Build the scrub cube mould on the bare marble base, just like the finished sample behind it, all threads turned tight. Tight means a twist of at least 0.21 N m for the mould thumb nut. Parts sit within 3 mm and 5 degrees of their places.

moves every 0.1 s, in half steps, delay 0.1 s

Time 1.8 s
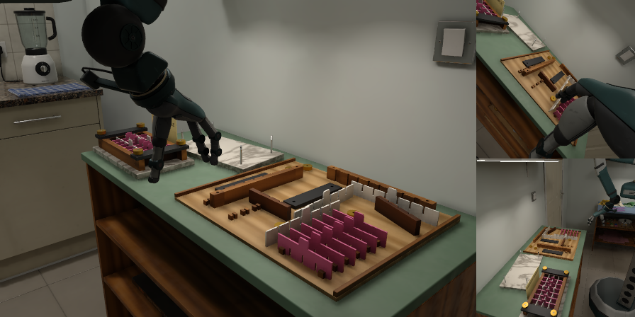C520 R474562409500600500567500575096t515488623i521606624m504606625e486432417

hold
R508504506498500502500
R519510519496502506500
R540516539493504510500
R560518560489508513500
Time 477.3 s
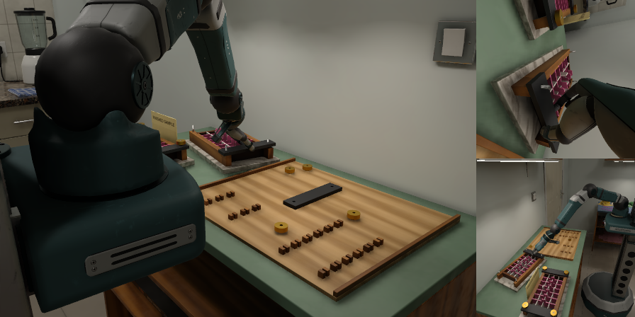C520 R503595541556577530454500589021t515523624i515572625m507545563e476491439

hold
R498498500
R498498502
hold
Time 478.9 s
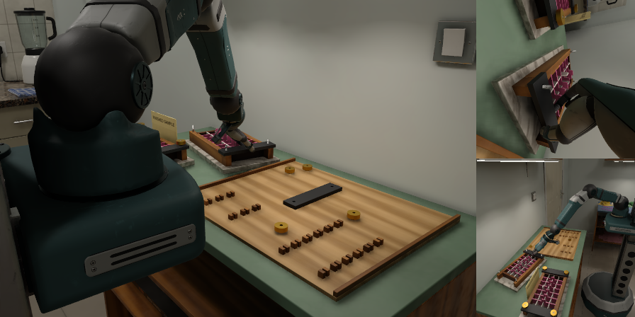C520 R503596541556577530454500589021t515522624i516572625m507545563e476492439

Rt502512497i501488497
Rt501504499i500496499
Rt500499500i500501500
Rt500497500i500503500
Rt501495500i501505500
Rt501492500i501507500m500499505
Rt500494500i500506500m500499506
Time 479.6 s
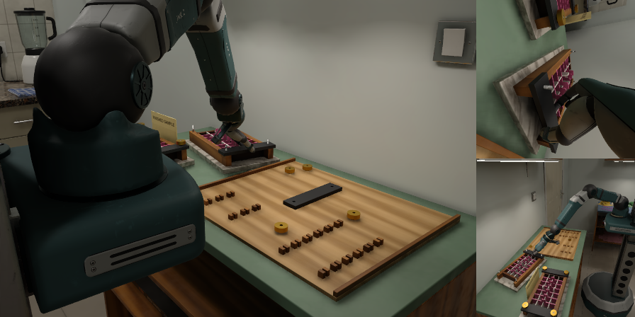C520 R503596541556577530454500589027t515518624i516576625m507545563e476492439

Rt500497500i500505500m500500506
Ri499502500m500500506
Ri500499500m500500505
Ri500498500m499499504
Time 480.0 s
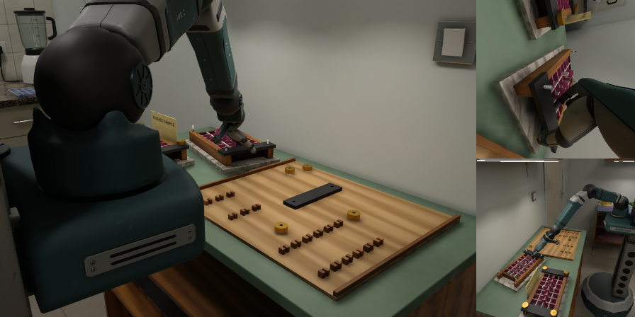C520 R503596541556577530454500589034t515514624i515582625m507544571e476492439

Ri500498500
Rm500500501
R500496500t500494500i500506500
R500482500t500493500i500507500
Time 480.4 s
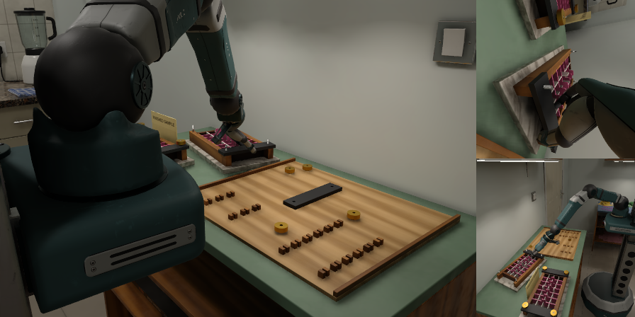C520 R503596541556577530454500589034t515513624i515581625m506544574e476492439

R502464498
R507444490500502500500
R515438477500504502500
R535456446500510504500
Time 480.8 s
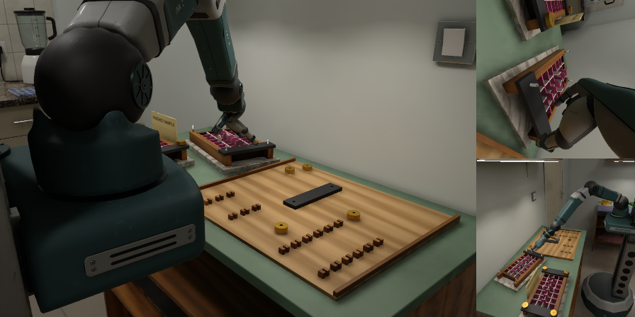C520 R504586539556577529455500589043t515507624i515586625m506544574e476484435

R557482417498516506500
R568498402498520506500
R570500398498520506500
R571500396498522506500
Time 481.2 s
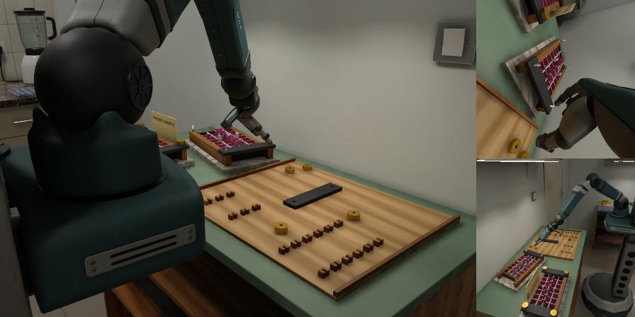C520 R516584520556580521466499594043t515507624i515587625m506544574e481473428

R573500396498522506500
R574500396498522504500
R572500398498522504500
R570506398498522502500
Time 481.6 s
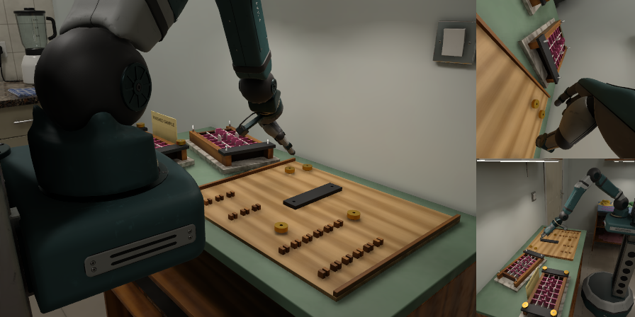C520 R528584501556582513479498598043t515507624i515587625m506544574e486468422

R568516404498520502500
R555540425498516502500
R537560450498510502500
R520562475498506500500
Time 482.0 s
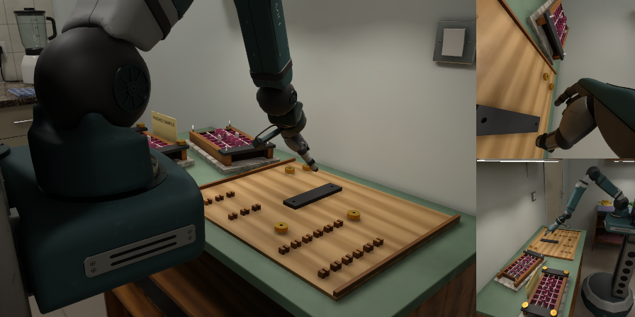C520 R540591483556583504493499600043t515507624i515587625m506544574e494468417

R511546491
R504524496
hold
hold
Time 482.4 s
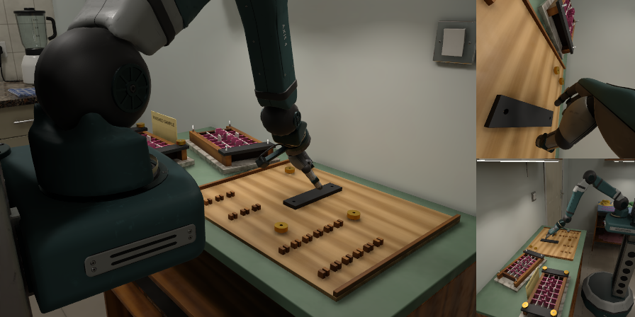C520 R542598482556583504494500600043t515507624i515587625m506544574e497472419

R498514498500498498500
R498528498500496496500
R498536498500496494500
R500534500500496496500
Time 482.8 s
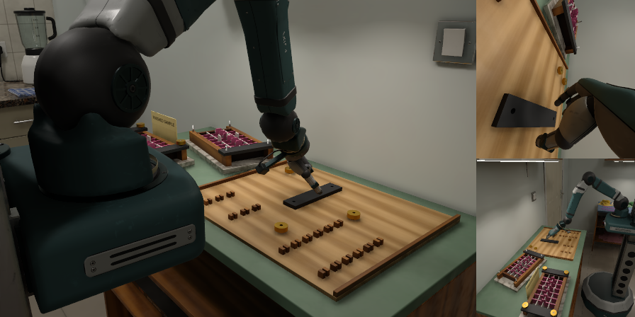C520 R541602482558581505492500600043t515507624i515587625m506544574e498476421

R500530500
R500522500
hold
hold
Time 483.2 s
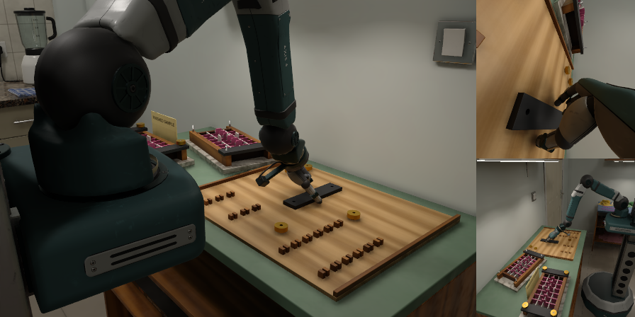C520 R542607482558581505491500600043t515507624i515587625m506544574e499480423

hold
hold
R500500500500504506500
R502500500499510514500
R504498502499514518500
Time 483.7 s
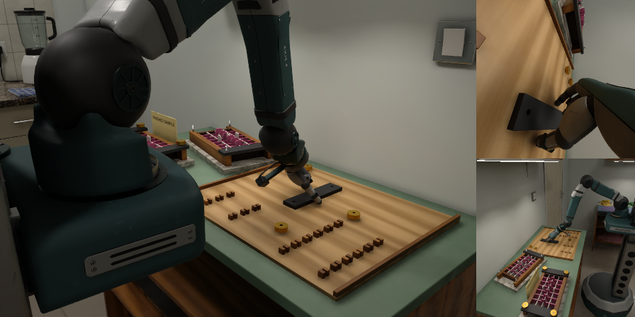C520 R541607482557582504492500600043t515507624i515587625m506544574e499480423

R504498502501516518500
R502498500501516518500
R502498500501516516500
R504498502501516516500
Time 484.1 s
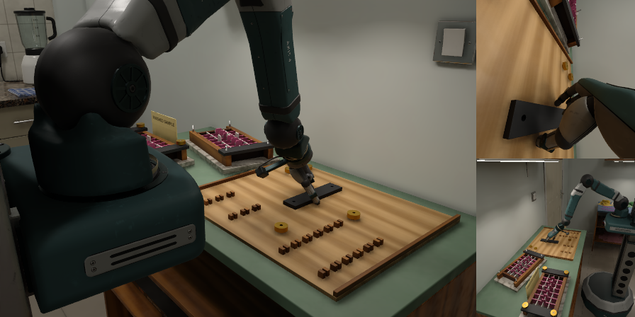C520 R542607482545589498504500600043t515507624i515587625m506544574e499478422

R504498502501516516500
R502498500501516516500
R502498500503518516500
R504498500503518516500
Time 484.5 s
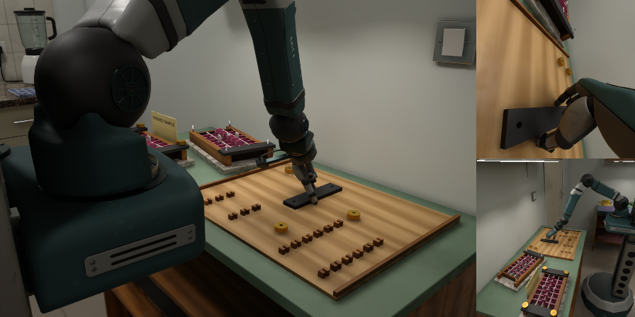C520 R542607482534594494516500599043t515507624i515587625m506544574e500478422

R504500500503518514500
R502500500503518514500
R502500498503518514500
R504498498505518512500
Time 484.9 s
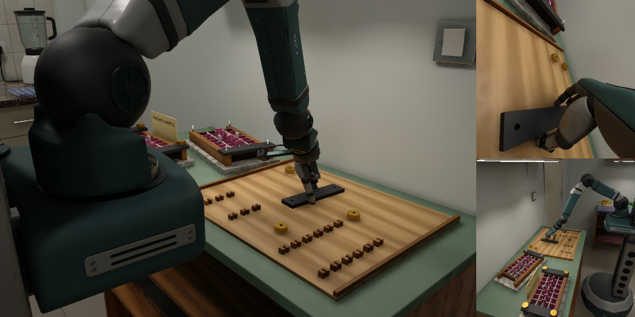C520 R542607482523597493529500596043t515507624i515587625m506544574e500478421

R504498498505518512500
R502500498505518512500
R502500500505520512500
R504500500505520512500
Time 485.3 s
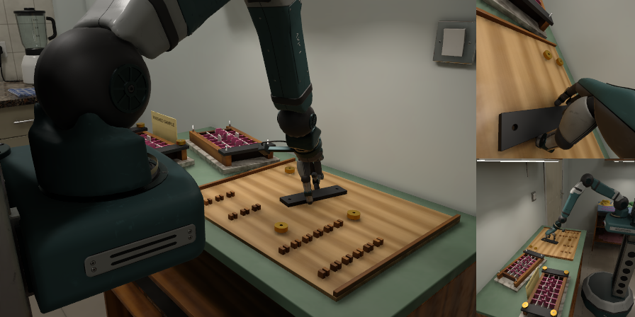C520 R542607482514599494540500592043t515507624i515587625m506544574e501478421

R504500498505520512500
R502500498507520512500
R502498498507518510500
R502498498507518510500
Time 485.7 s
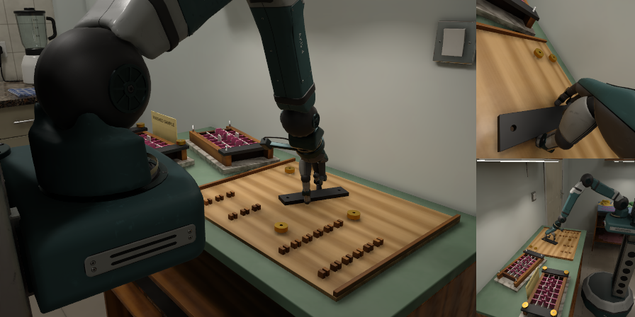C520 R542607482503600498554500584043t515507624i515587625m506544574e502478420

R502500498507518510500
R502500498507518510500
R502500498507516508500
R502500498506510504500
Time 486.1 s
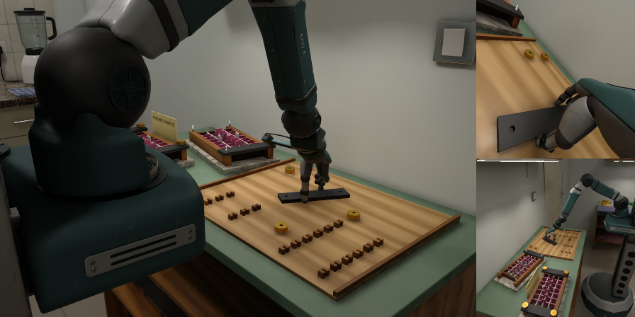C520 R542607482496600503565500576043t515507624i515587625m506544574e502478420

R502500498502504502500
hold
R500500500
R500500500500498498500
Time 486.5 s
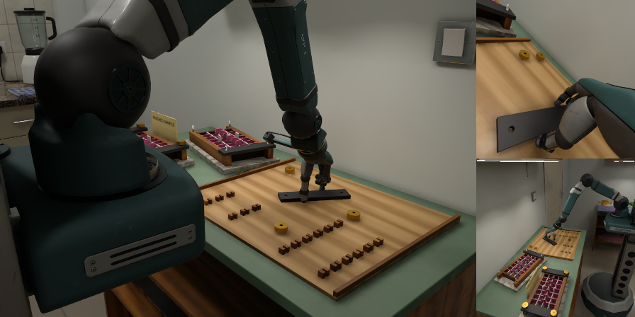C520 R542607482495600505567500574043t515507624i515587625m506544574e502478420

R498500500494488494500
R498500502491478487500
R496498504487468481500
R496498502487464479500
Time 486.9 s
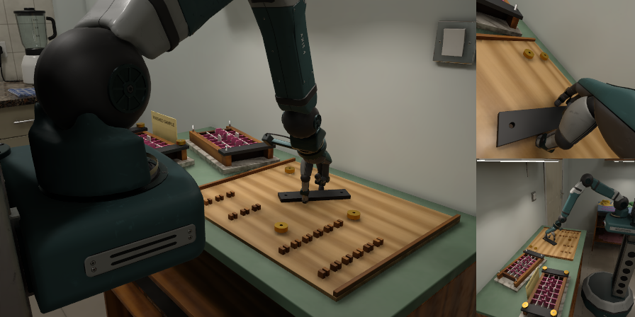C520 R542607482501600500559499581043t515507624i515587625m506544574e502478420

R496498502487464477500
R496500502487464477500
R494500502489464475500
R494500500491466475500
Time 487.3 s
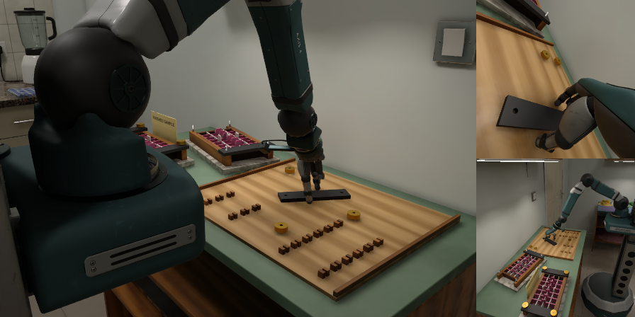C520 R542606482518598493535500594043t515507624i515587625m506544574e500478421

R494500498494466474500
R494500500496466472500
R494502500496468470500
R494502498498470470500
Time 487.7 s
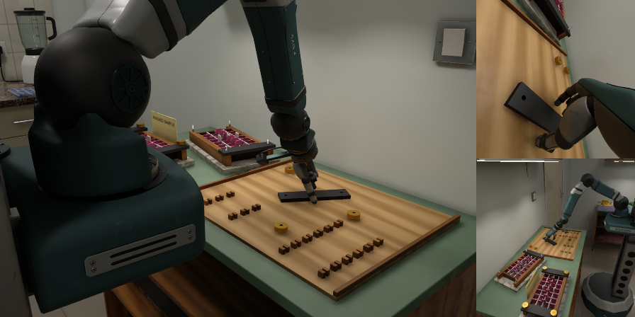C520 R542606482539592496511500599043t515507624i515587625m506544574e499478422

R494502496500472468500
R494502496502472466500
R496504496502476468500
R498502498502482474500
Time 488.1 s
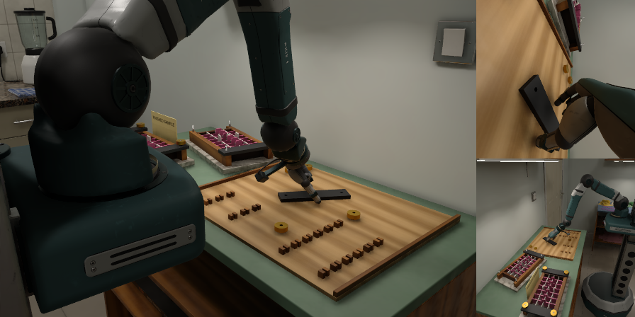C520 R541606482559580506490500600043t515507624i515587625m506544574e499480423

R498502498501490484500
hold
R500500500
R500500500500500500500
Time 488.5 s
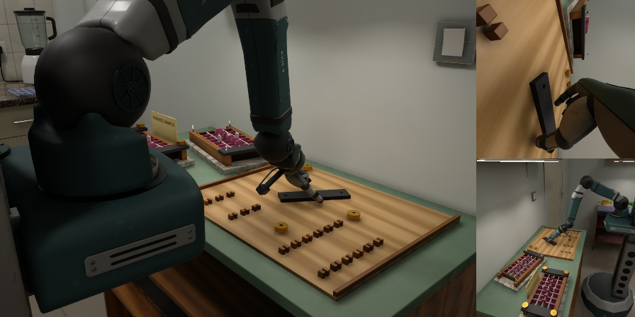C520 R541606482566574511484500599043t515507624i515587625m506544574e499481424

R500500500500502502500
R502502500499508512500
R506504502497514520500
hold
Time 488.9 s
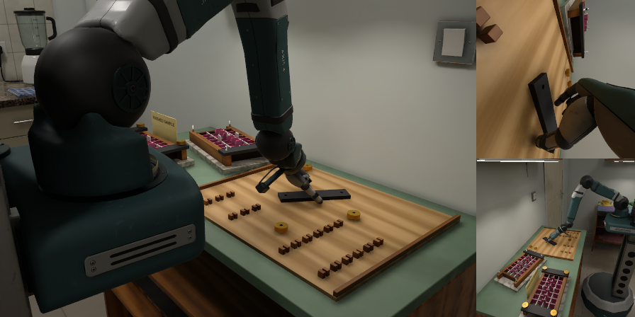C520 R542607482561579507489500599043t515507624i515587625m506544574e499480424

R500502500500504506500
hold
hold
Rt500506500i500495500
hold
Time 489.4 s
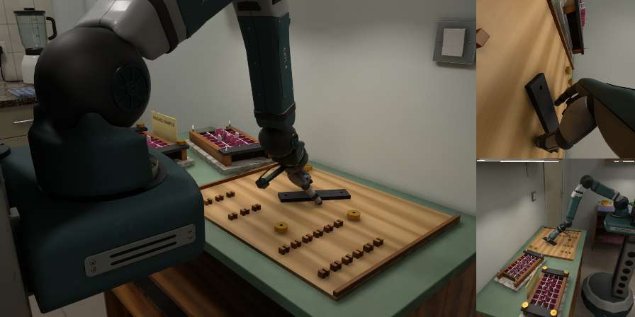C520 R541607482559580506491500600043t515507624i515587625m506544574e499480424

Rt500506500i500495500
Rt501504500i500495500
Rt501503500i500495500
Rt501503500i500495500
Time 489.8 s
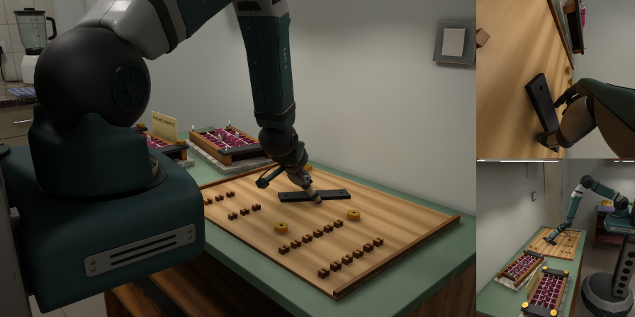C520 R541607482559580506491500600033t514513624i515580625m506544574e499480424

Rt501503500i500495500
Rt500504500i500495500
Ri500495500
Rt500499500i500495500
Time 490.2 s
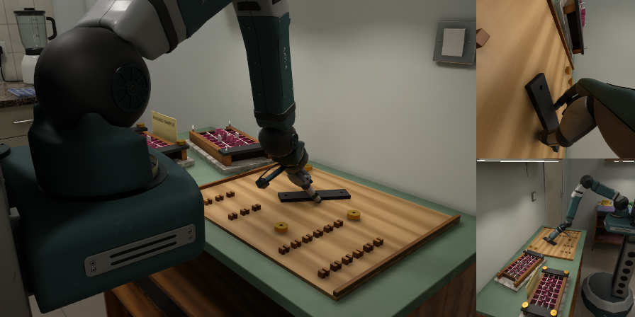C520 R541607482559580506491500600028t514516624i515575625m506544574e499480424

Ri501495500
Rt501497500i501495500
Ri500494500
Ri500494500
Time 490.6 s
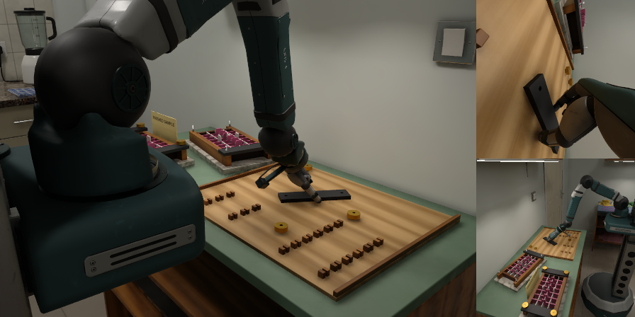C520 R541607482559580506491500600028t515514624i515571626m507544574e499480424

Ri500494500
Ri500493500
Ri501493499
Rt500504500i501495499
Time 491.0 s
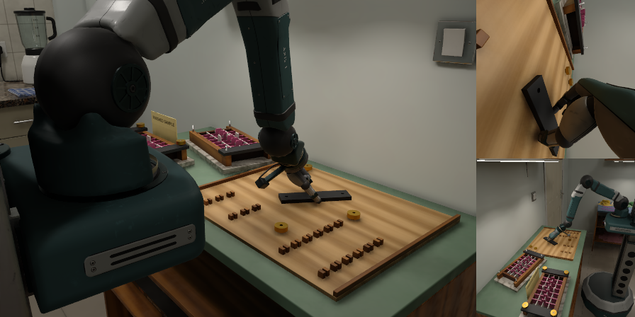C520 R541607482559580506491500600027t515513624i515566626m507544574e499480424

Rt501511499i502491497m500500498
Rt501518498i502486496m500500497
Rt501519497i502484495m500500497
Ri502483495m500500497
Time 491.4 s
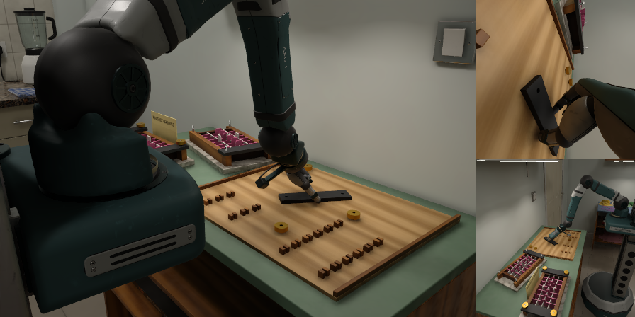C520 R541607482559580506491500600024t515516624i515565625m507544571e499480424

Ri503483495m500500497
Rm500500497
Rm500500497
R502498500
R502488500m500500497
R500476500t502515498i502485496m500500497
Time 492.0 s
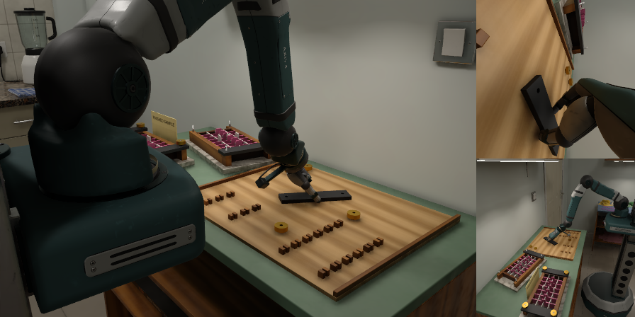C520 R542606482559580506491500600024t515516624i516565626m507544567e499480423

R500462500t501510499i501490497m500500497
R500452500t501508499i501492498m500501498
R502456500t500510499i501490497m500501498
R500468498t501512499i502488497
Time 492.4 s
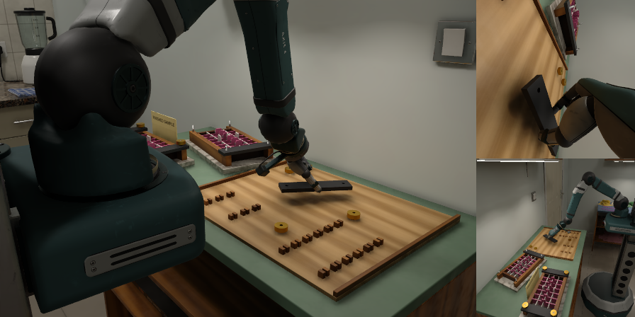C520 R541598482559580506491500600025t515515624i515565626m507545563e497473420

Rt501514498i502487496
R502494500t501516498i502485496
Rt501517497i502484495
Rt501518497i502483495
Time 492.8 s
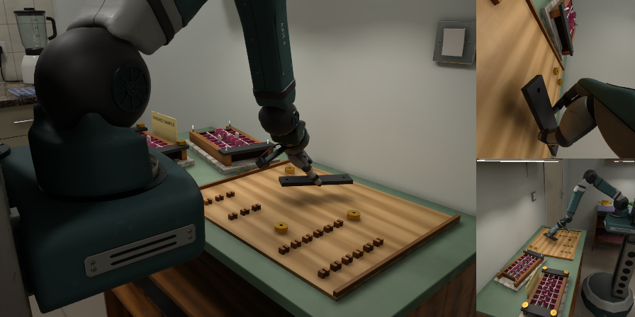C520 R542596482559580506491500600024t516515624i515565626m507545563e496471419

R500496500
R500482500
R500462500
R500436500
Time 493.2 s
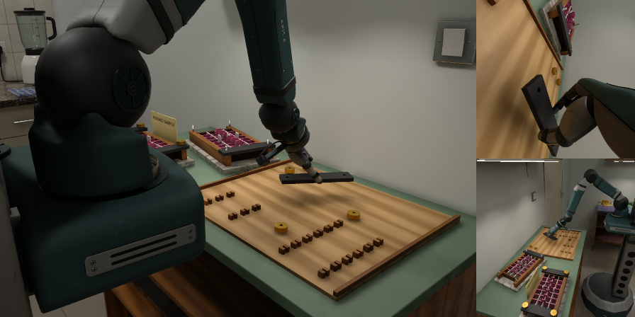C520 R542592482559580506491500600024t516516624i515565626m507545562e495469417

R500416500
R500406500
R500402498
R498402496
